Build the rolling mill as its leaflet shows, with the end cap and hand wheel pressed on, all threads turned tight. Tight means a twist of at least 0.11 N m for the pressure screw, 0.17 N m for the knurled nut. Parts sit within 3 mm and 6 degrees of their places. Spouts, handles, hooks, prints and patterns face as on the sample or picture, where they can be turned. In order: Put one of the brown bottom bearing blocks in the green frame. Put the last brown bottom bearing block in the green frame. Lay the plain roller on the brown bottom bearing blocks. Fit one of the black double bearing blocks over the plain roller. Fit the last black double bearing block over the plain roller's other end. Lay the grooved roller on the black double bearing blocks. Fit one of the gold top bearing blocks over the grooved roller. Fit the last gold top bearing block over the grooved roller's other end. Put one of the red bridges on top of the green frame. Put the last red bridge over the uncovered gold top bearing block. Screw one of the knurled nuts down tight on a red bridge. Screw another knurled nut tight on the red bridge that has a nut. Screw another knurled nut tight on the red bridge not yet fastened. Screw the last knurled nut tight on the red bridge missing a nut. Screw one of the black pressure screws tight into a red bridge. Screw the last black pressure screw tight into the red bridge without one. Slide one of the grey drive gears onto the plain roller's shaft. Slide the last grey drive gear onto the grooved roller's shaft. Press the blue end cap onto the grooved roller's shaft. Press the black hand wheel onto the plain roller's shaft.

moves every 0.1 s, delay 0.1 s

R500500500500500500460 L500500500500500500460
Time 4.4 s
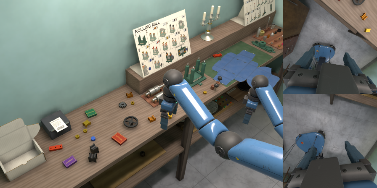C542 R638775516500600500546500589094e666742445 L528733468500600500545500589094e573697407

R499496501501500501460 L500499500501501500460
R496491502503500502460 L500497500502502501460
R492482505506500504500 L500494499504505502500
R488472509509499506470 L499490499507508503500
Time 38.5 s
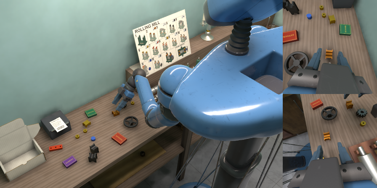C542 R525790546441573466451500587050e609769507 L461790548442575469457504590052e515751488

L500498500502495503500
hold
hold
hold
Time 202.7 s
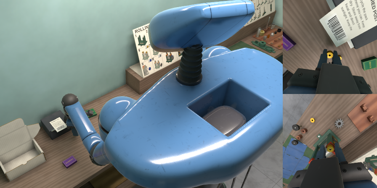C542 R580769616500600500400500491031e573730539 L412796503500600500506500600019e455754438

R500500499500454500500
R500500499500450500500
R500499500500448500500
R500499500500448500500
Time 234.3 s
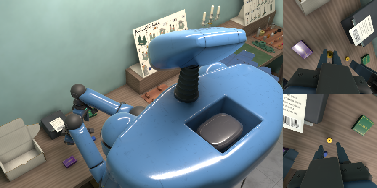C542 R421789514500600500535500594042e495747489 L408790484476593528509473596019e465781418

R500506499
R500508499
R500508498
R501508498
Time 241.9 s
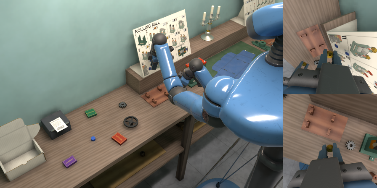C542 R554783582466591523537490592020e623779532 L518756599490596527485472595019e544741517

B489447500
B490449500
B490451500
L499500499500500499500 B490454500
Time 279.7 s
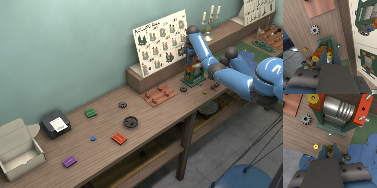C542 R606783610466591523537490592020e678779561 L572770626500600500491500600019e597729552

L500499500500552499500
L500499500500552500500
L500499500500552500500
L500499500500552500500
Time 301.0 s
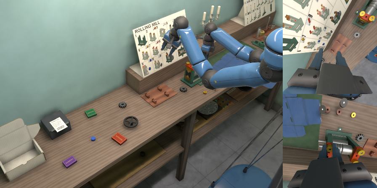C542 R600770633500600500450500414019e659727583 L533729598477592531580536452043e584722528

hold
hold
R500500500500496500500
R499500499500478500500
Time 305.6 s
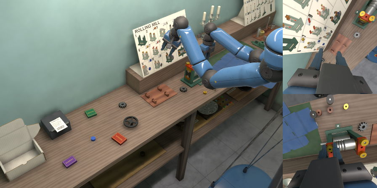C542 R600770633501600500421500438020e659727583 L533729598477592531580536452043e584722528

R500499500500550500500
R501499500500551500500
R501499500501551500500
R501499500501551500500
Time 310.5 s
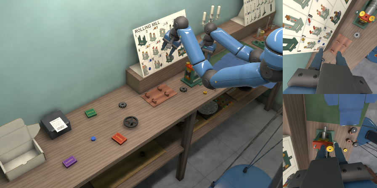C542 R600769633501600499589499454030e659727583 L533729598477592531580536452043e584722528

R501500500500449501500
R501500500500449501500
R500499500500449500500
R500499499500448500500
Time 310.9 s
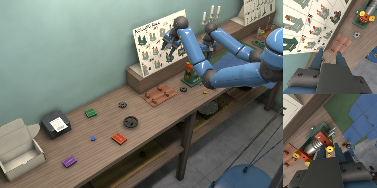C542 R600770634500600500595500530030e659728583 L533729598477592531580536452043e584722528

R500500499500448500500
R500500500500449500500
R500499500500449500500
R500499500500449500500
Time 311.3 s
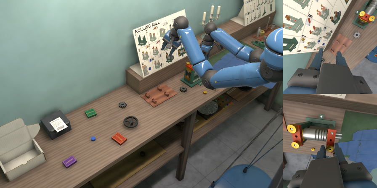C542 R600770633500600500546500589030e659727583 L533729598477592531580536452043e584722528

R500500500500449500500
R500500500500449500500
R501500500500448500500
R501499500500448500500
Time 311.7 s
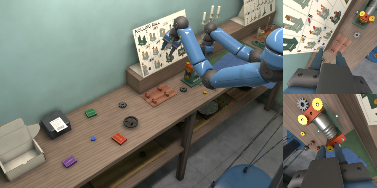C542 R600770634500600500469500595030e659727583 L533729598477592531580536452043e584722528

R500499499500449500500
R500500499500449500500
R500500500500449500500
R500500500499449500500
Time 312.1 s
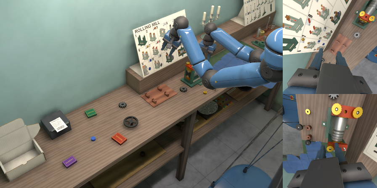C542 R600770633501600500411501545030e659727583 L533729598477592531580536452043e584722528

R500499500499449500500
R501499500500448501500
R501500500500448501500
R500500500500453500500
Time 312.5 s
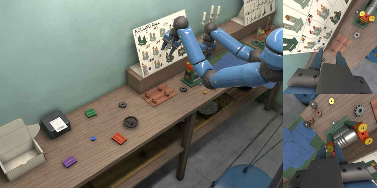C542 R600770633500600500405500468030e659727583 L533729598477592531580536452043e584722528

R500499500500471500500
R500499499500490500500
hold
R500500500
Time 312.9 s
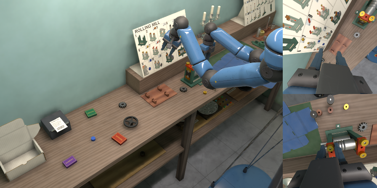C542 R600769633501600500423500436030e659727583 L533729598477592531580536452043e584722528

R500500500500500500469
hold
hold
hold
hold
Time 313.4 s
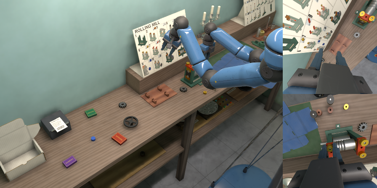C542 R600770633501600500423500436019e659727583 L533729598477592531580536452043e584722528

hold
R501500500500504500500
R501500500500522500500
R501500500500541500500
R501500500500550500500
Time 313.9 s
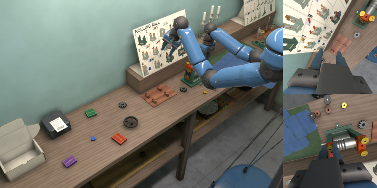C542 R600770633500600500414500448019e659727583 L533729598477592531580536452043e584722528

R501500500500552500500
R500500500500551500500
R500500500500551499500
R501499500500551499500
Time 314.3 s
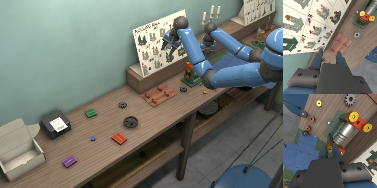C542 R600770633500600499403500523019e659727583 L533729598477592531580536452043e584722528

R501499500500551499500
R501499500500552499500
R501499500500552499500
R501499500500551499500
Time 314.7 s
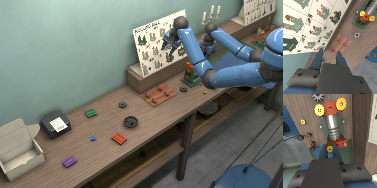C542 R600770633500600500448500585019e659728583 L533729598477592531580536452043e584722528

R500499500500551499500
R500499500500551499500
R500499500500552499500
R501499500500552500500
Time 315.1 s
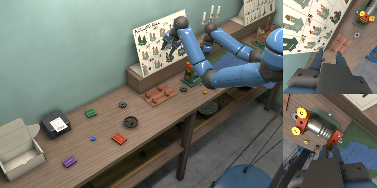C542 R600770633500600500524500597019e659727583 L533729598477592531580536452043e584722528

R501499500500551500500
R501499500500551499500
R501499500500552499500
R500499500500551499500
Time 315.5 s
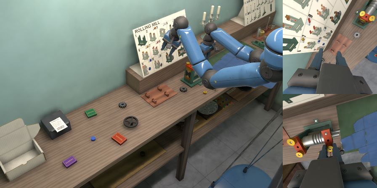C542 R600770633500600499586500551019e659727583 L533729598477592531580536452043e584722528

R501499500500551499500
R501499500501552499500
R501499500501552499500
R501499500500551499500
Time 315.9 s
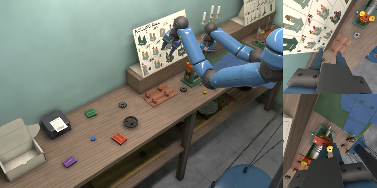C542 R600770633500600499597500475019e659727583 L533729598477592531580536452043e584722528

R501499500500551500500
R501499500500551499500
R501499500500551499500
R501499500500551499500
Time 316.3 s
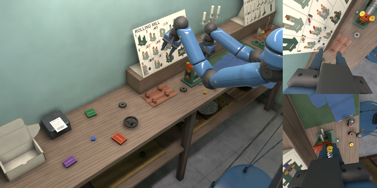C542 R600770633500600500551500414019e659727583 L533729598477592531580536452043e584722528

R501499500500552499500
R501499500500552499500
R501499500500548499500
R501499500500530500500
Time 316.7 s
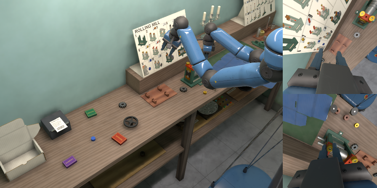C542 R600770633500600500474500403019e659727583 L533729598477592531580536452043e584722528

hold
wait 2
R501499500500500500512
hold
hold
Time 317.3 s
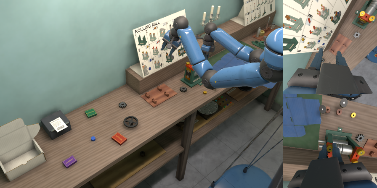C542 R600770633500600499450500414019e659727583 L533729598477592531580536452043e584722528

hold
hold
hold
R500499499500488500500
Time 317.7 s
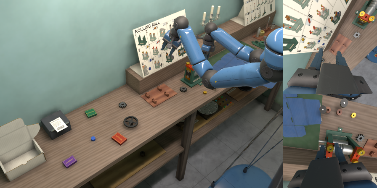C542 R600770634500600500450500414031e659727583 L533729598477592531580536452043e585722528

R499499499500467500500
R499500500500453500500
R500500500500449500500
R501500500500449500500
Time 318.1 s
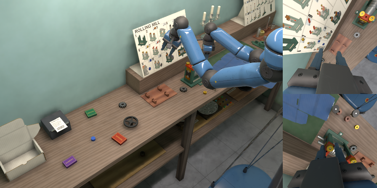C542 R600770634500600500500500400031e659727583 L533729598477592531580536452043e585722528

R501500500500449500500
R500500499500449500500
R500499499500448500500
R500499500499448500500
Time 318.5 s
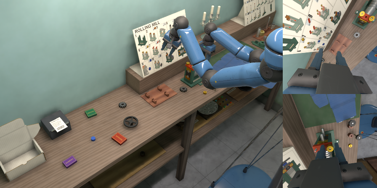C542 R600770633501600500571500430031e659727583 L533729598477592531580536452043e584722528

R500500500499449500500
R500500500500449501500
R501500500500449501500
R501499500500449500500
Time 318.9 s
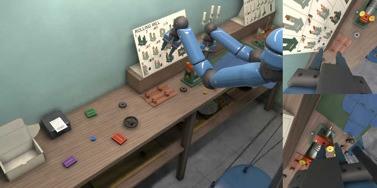C542 R600770633500600500600500501031e659727583 L533729598477592531580536452043e584722528

R500499500500449500500
R500499499500448500500
R500500499500448500500
R500500500500449500500
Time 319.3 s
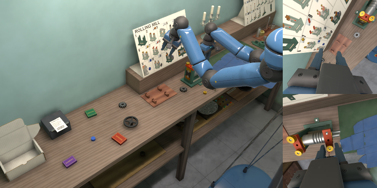C542 R600769633500600500569500572031e659727583 L533729598477592531580536452043e584722528

R500500500500449500500
R500499500500449500500
R500499500500449500500
R500499500500449500500
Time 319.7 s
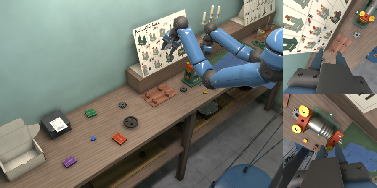C542 R600769633500600500498500600031e659727583 L533729598477592531580536452043e584722528

R500500500500449500500
R500500499500448500500
R501500499500448500500
R501500500499449500500
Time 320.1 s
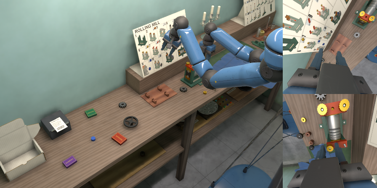C542 R600770633500600500427500569031e659727583 L533729598477592531580536452043e584722528

R500499500499449500500
R500499500500449501500
R500500500500449501500
R501500500500449500500
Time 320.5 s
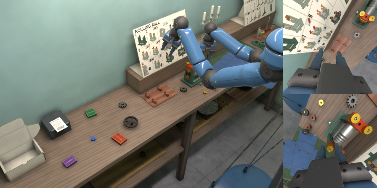C542 R600770633500600499400500497031e659727583 L533729598477592531580536452043e584722528

R500499500500449500500
R500500499500460500500
R500500499500481500500
hold
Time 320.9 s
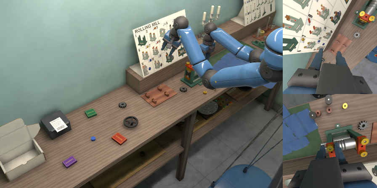C542 R600770633501600500422500438031e659727583 L533729598477592531580536452043e584722528

R500499500
hold
R500500500500500500493
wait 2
R501499500500500500493
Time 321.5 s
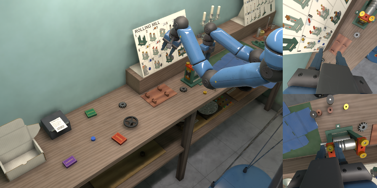C542 R600770633501600500423500437025e659727583 L533729598477592531580536452043e584722528

hold
R501499500500500500493
hold
R501499500500500500493
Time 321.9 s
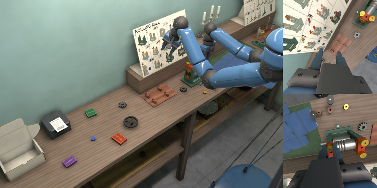C542 R600770633501600500423500437021e659727583 L533729598477592531580536452043e584722528

R501499500500511500504
R500499500500531500500
R501499500500545500500
R501499500501549500500
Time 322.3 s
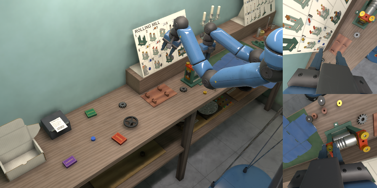C542 R600770633501600499407500464021e659727583 L533729598477592531580536452043e584722528

R501499500501549500500
R501499500500549500500
R501499500500549500500
R501499500500549499500
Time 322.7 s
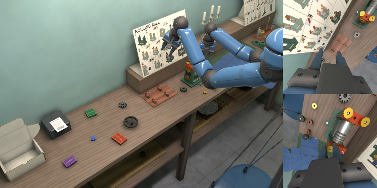C542 R600770633500600499407500537021e659727583 L533729598477592531580536452043e584722528

R500499500500549499500
R500499500500549499500
R500499500500549500500
R501499500500549500500
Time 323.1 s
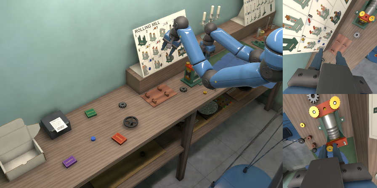C542 R600770633500600500458501591021e659727583 L533729598477592531580536452043e584722528

R501499500500549499500
R501499500500549499500
R500499500500549500500
R500499500500550500500
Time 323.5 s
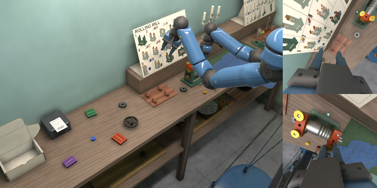C542 R600770633500600499531501595021e659727583 L533729598477592531580536452043e584722528

R500499500501549500500
R500499500501549499500
R501499500500549499500
R501499500500549500500
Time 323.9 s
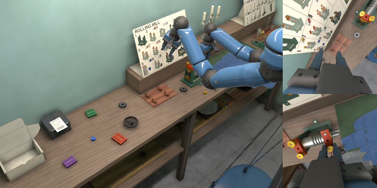C542 R600770633501600500588500548021e659727583 L533729598477592531580536452043e584722528

R501499500500538500500
R501499500500518500500
R500499500500506500504
hold
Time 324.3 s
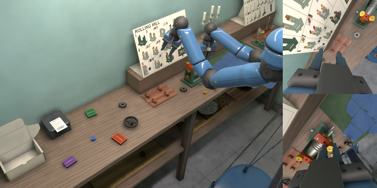C542 R600770633500600499600500506020e659727583 L533729598477592531580536452043e584722528

hold
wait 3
R501499500501515500500
R501499500501527500500
R501499500500520500500
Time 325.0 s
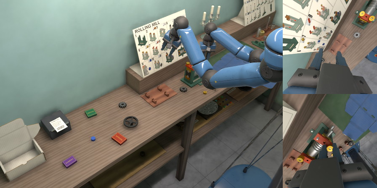C542 R600770633500600500600500497020e659727583 L533729598477592531580536452043e584722528

R501499500500507500504
hold
R500499500500501500500
hold
hold
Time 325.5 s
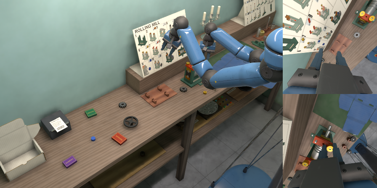C542 R600770633500600500598500480021e659727583 L533729598477592531580536452043e584722528

R501499500500501500521
hold
R500500499
hold
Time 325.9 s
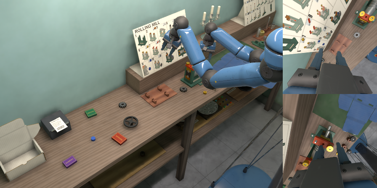C542 R600769634500600500598500479042e659727583 L533729598477592531580536452043e584722528

R500498499
R500495500
R500490500501499501500
R500484498502497502500
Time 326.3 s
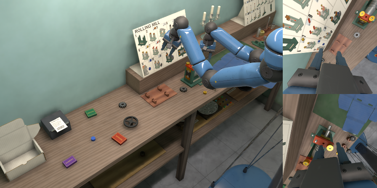C542 R600768633500600500598500479042e659727583 L533729598477592531580536452043e584722528

R500483495502494503500
R500485491503491504500
R499490488504487504500
R499496485505484503500
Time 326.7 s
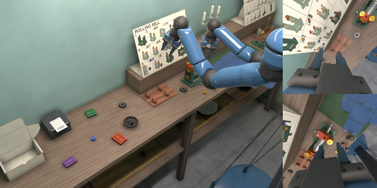C542 R599761631494600504599506491042e660729581 L533729598477592531580536452043e584722528

R499499483504482502500
R499500482504482502500
R499500482504482502500
R499500482504481501500
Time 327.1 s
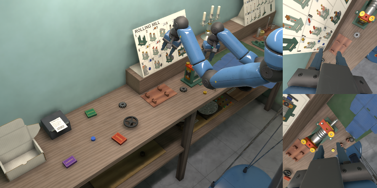C542 R599761623489599509598510518042e663735575 L533729598477592531580536452043e584722528

R499499482503481501500
R499500481503482501500
R500501482504482501500
R500501483504482500500
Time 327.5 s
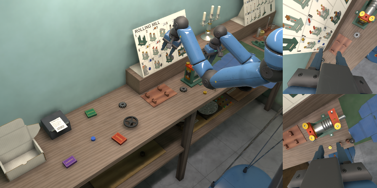C542 R598761615484598510588509546042e666738570 L533729598477592531580536452043e584722528

R500504484502482498500
R500507486501482497500
R500511489501482496500
R501515491500482495500
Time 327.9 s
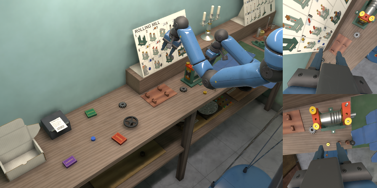C542 R598763608484598509572505569042e669741566 L533729598477592531580536452043e584722528

R502516492499482494500
R501516493498482494500
R501516493498482494500
R502516492498483494500
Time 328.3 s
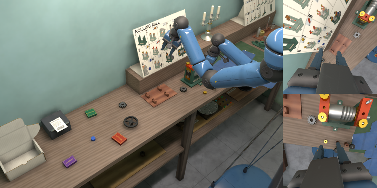C542 R599771605491600504550501587042e668741565 L533729598477592531580536452043e584722528

R502516492498483494500
R501515493499482495500
R501515493499482497500
R501517493499481499500
